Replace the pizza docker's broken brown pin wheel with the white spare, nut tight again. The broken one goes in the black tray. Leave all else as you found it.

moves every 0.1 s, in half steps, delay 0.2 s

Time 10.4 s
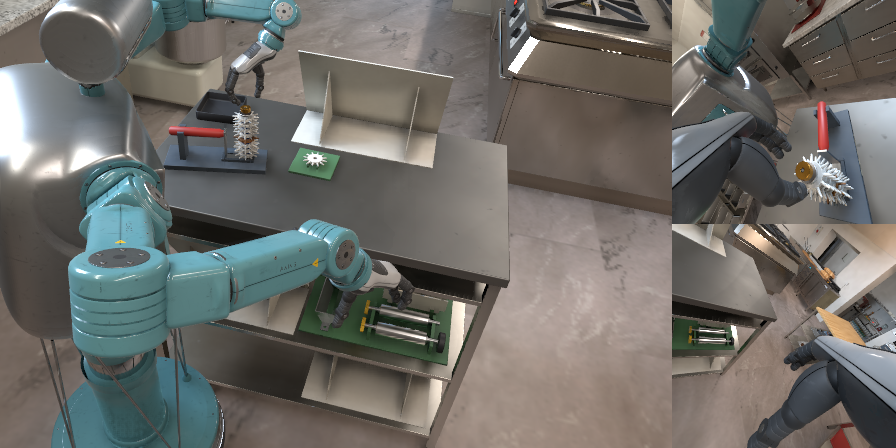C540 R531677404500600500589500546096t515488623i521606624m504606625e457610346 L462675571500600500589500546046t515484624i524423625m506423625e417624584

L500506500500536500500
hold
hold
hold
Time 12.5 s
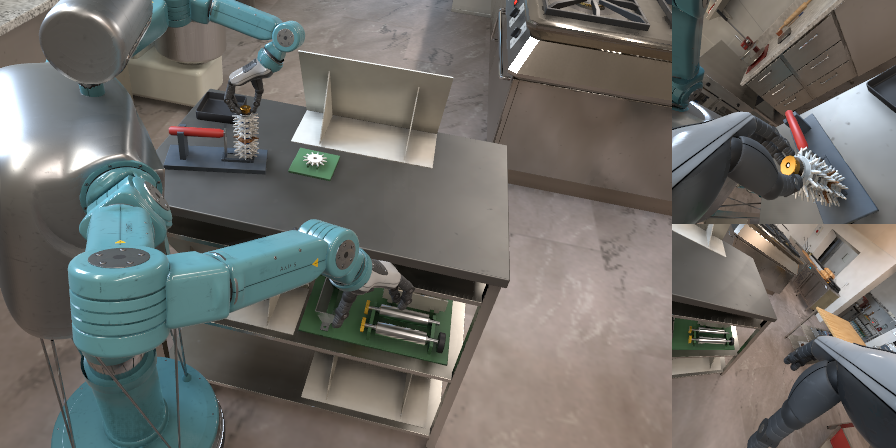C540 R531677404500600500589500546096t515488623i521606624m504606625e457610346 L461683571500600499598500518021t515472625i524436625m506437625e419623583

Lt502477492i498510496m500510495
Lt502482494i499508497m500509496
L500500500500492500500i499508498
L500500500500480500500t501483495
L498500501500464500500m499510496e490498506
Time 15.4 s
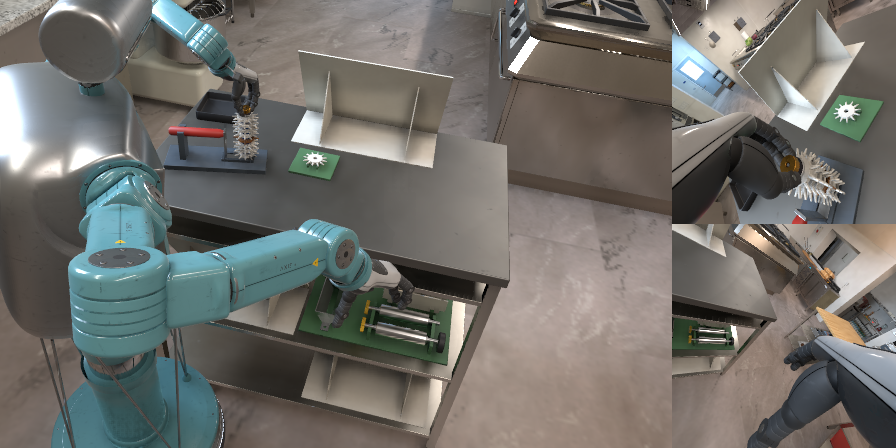C540 R531677404500600500589500546096t515488623i521606624m504606625e457610346 L460683571501600499466499406016t515469624i524438625m506438624e394624592

L502500499502384503500e595438445
L502498499503384501500e575454450
L500498500501386502500e560470457
L501500502501418502500
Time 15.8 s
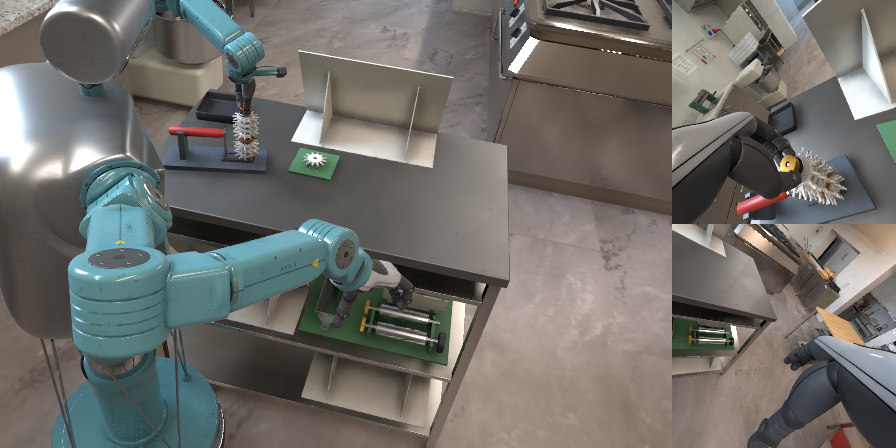C540 R531677404500600500589500546096t515488623i521606624m504606625e457610346 L461683571501600499548499412016t516469624i524437625m506438624e413614583

L503500501501464502500
Lt503477492m500510496
L500500500500500500500t502484495i498510497m500507498
hold
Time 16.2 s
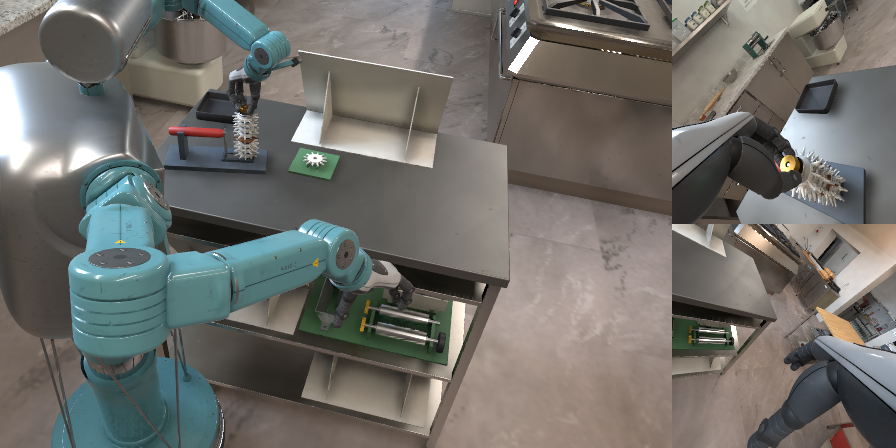C540 R531677404500600500589500546096t515488623i521606624m504606625e457610346 L461683571500600500576500435017t516469624i524437625m506438625e418612579

Lt501489497i499507498m500505498
L500500500500502500500t501497499i500502499m500502499
L500500500500504500500t501500500i500499500m500500499
L500500500500504500500t500501500i500498500m500499500
L500500500500506500500t500501500i499498500m500498500
L500500500500510500500t500502500i500498500m500498500
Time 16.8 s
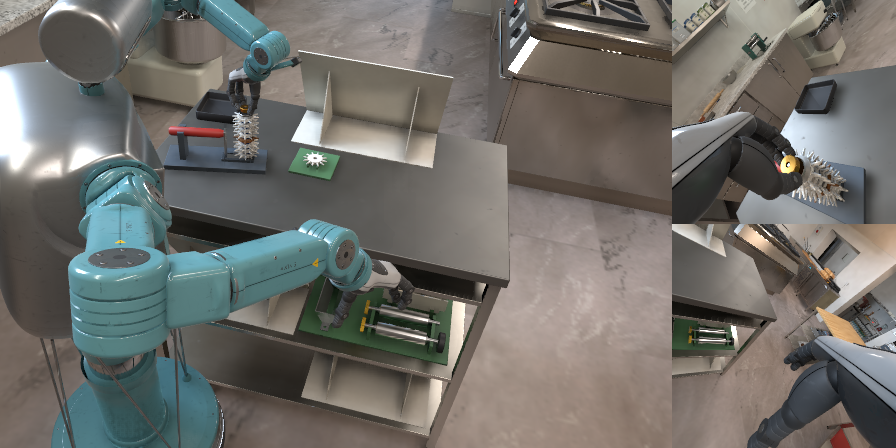C540 R531677404500600500589500546096t515488623i521606624m504606625e457610346 L461683571500600500575500434020t516471624i525436625m506437625e418612580

L500500500500528500500t500506500i499494500m500493500
L500500500500568500500m500493500e475486506
L500500500500602500500m500495500
L497498499500618500500t499501500
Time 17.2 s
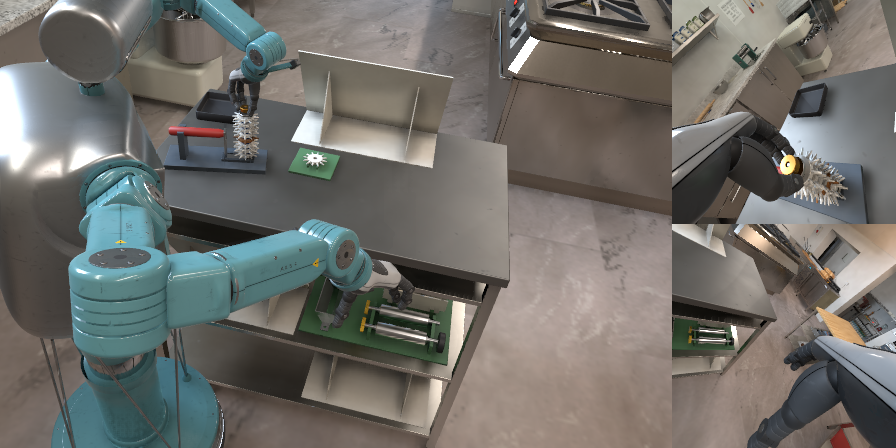C540 R531677404500600500589500546096t515488623i521606624m504606625e457610346 L461683571500600500556500417030t516476624i524431625m506431625e415611580

L497498499500622500500e410506538
L500500500500622500500e396532544
L499502498499622498500e376562547
L498502501499620498500e366578539
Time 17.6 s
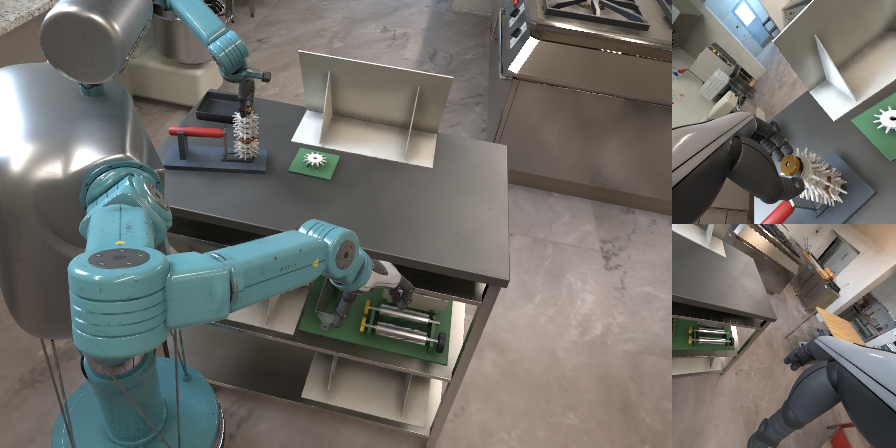C540 R531677404500600500589500546096t515488623i521606624m504606625e457610346 L461683571499600500473500404033t515477624i524429625m506429625e398613588

L498500504500618500500
L499500503500610500500
L501500502499602498500
L499500503497594499500
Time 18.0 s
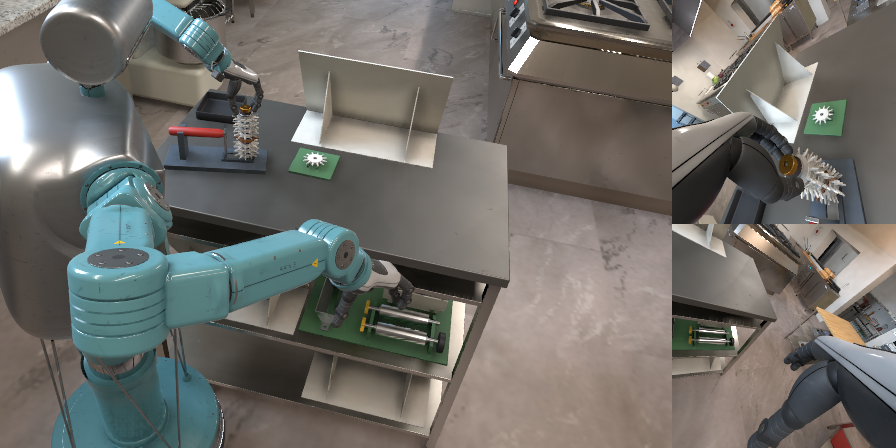C540 R530677404500600500589500546096t515488623i521606624m504606625e457610346 L460683571499600501410499457033t515477624i524429625m506429625e373627593

L499500503497590499500
L502500503497586499500
L502500503500588500500
Re502500499 L501500502500590500500e535508506
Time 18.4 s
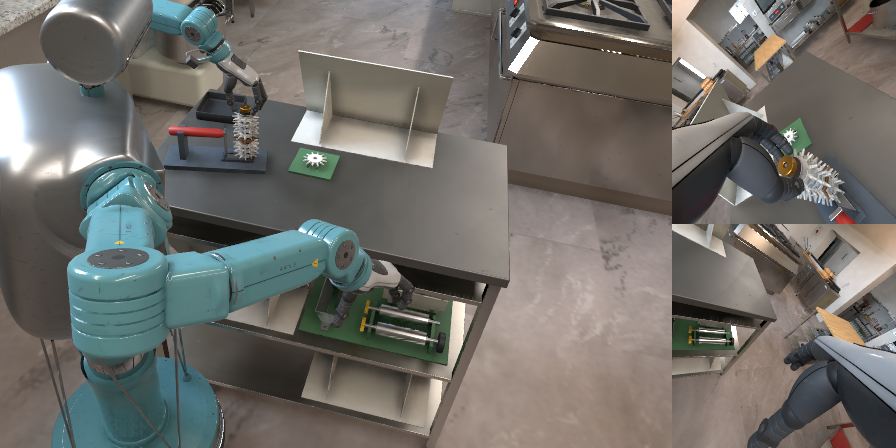C540 R531677404500600500589500546096t515488623i521606624m504606625e457610346 L460683571500600500402500522033t515477624i524429625m506429625e367632593

L501500502500594500500
L500502500500606500500
L502500499500618500500
L502500499500622500500
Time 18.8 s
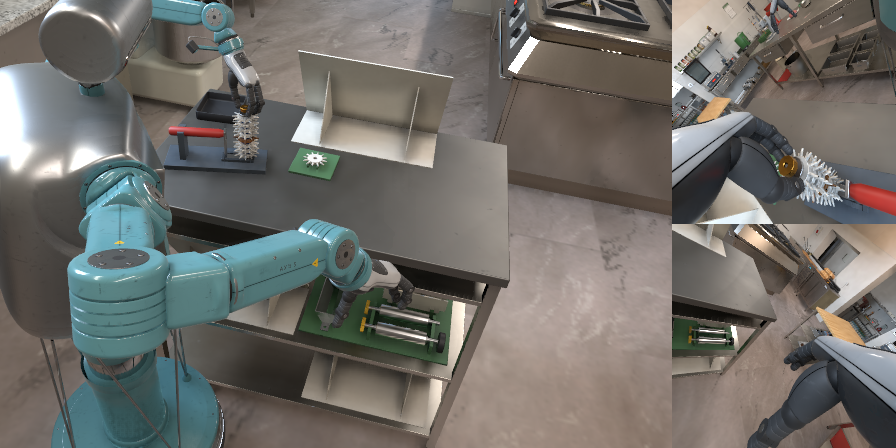C540 R530677404500600500589500546096t515488623i521606624m504606625e457610346 L460683571500600501439499579033t515477624i524429625m506429625e377633594

L502500499500622500500
L502500499500622500500e609490478
L502500499501624502500e608484470
L501500502503624501500
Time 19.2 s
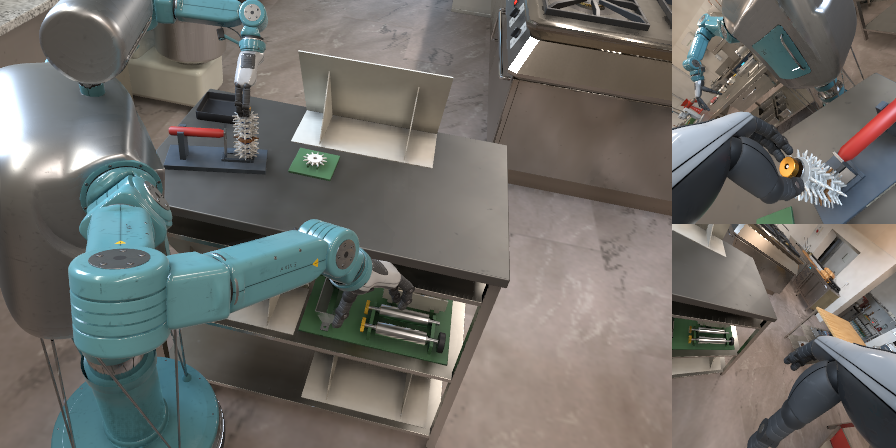C540 R531677404500600500589500546096t515488623i521606624m504606625e457610346 L461683571501600499522501598033t515477624i524429625m506429625e400632592

L500500500503622501500e577478465
L500500500503622501500e564454462
L499498503504608500500e542452469
L499498503503564501500
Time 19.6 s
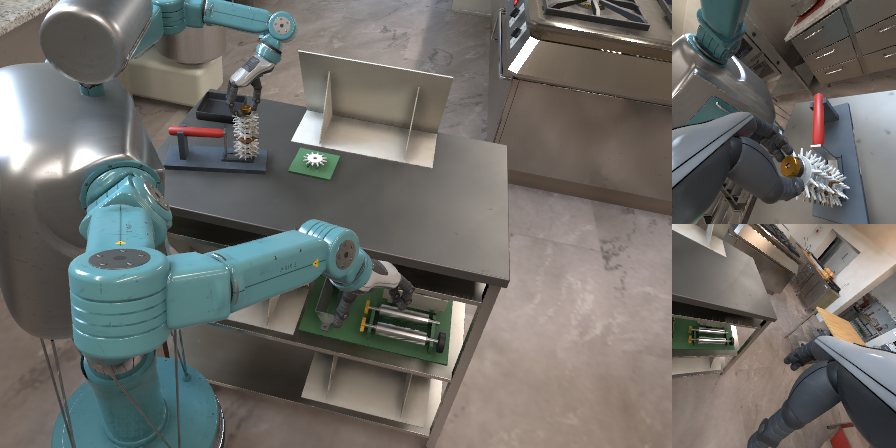C540 R531677404500600500589500546096t515488623i521606624m504606625e457610346 L461683571501600498589500545033t515477624i524429625m506429625e416627585

L498500501503522501500
hold
hold
Lt500499500i500501500
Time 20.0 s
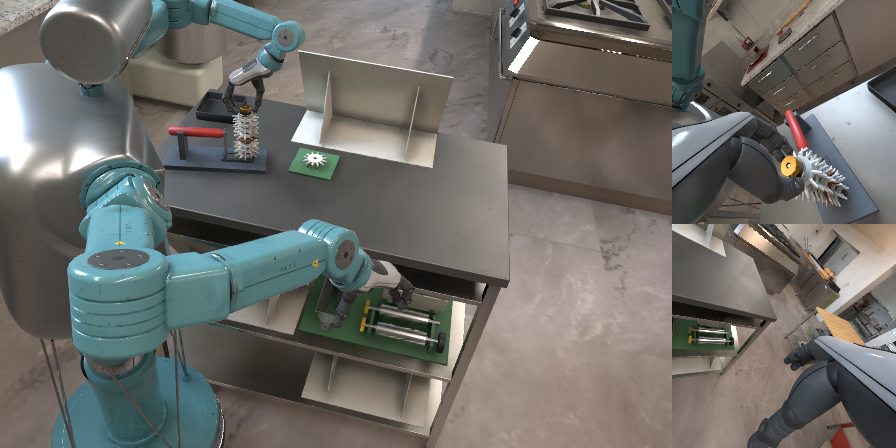C540 R531677404500600500589500546096t515488623i521606624m504606625e457610346 L461683571500600500598500518033t515477624i524429625m506429625e419624583

L500500500500500500500t500495500i500505500m500504500
hold
Lt500495500i500505500
Lt500496500i500505500m500504500
Lt500496500m500504501
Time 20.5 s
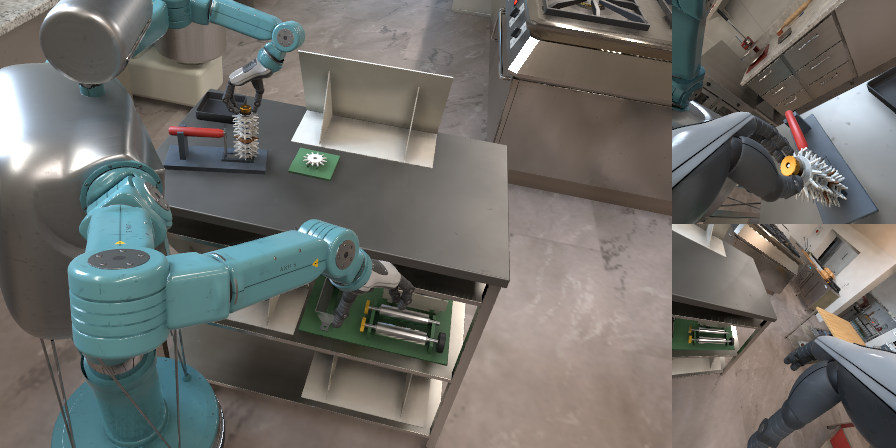C540 R531677404500600500589500546096t515488623i521606624m504606625e457610346 L461683571500600500598500518025t515473624i524433625m506432625e419624583

Lt500501500i500501500
Lt500497499i500502499m500499500
Lt501492498i500504499m500501499
Lt501488497i499506499m500503498
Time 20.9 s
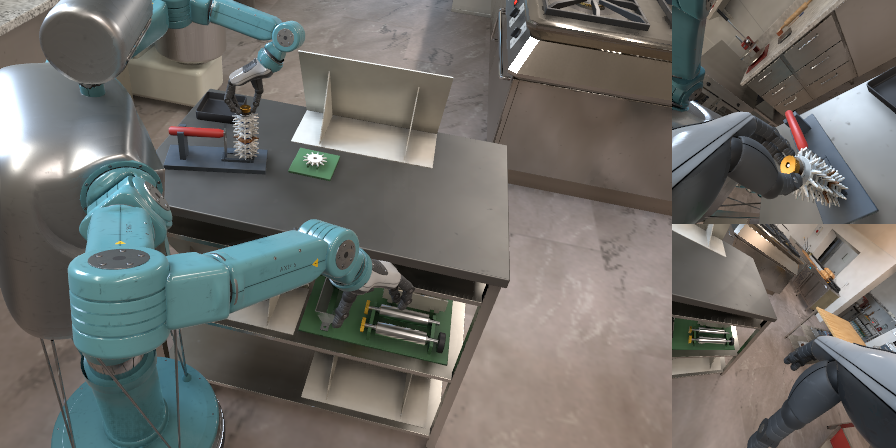C540 R531677404500600500589500546096t515488623i521606624m504606625e457610346 L461683571500600500598500518021t515472624i524436625m506436625e419624583

Li499506498
L498500501500468500500t501488497i499507498m500504498
L498500501500422500500
L498498501500394500500m500503499e460508523
L498498501500386500500t503489497
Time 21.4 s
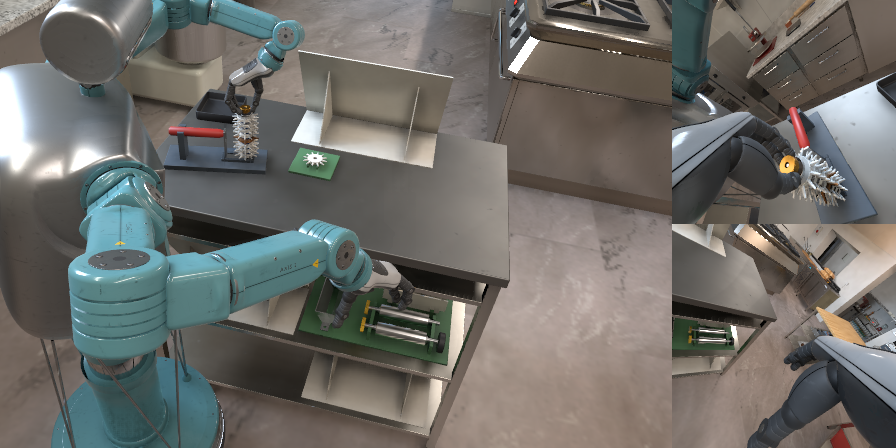C540 R531677404500600500589500546096t515488623i521606624m504606625e457610346 L461683571500600500591500542018t514470624i524437625m506437624e417625585

L498498501500384500500e428504531
L498500501500384500500
Re501500502 L498498501499384498500e404502527
L497498499499384498500
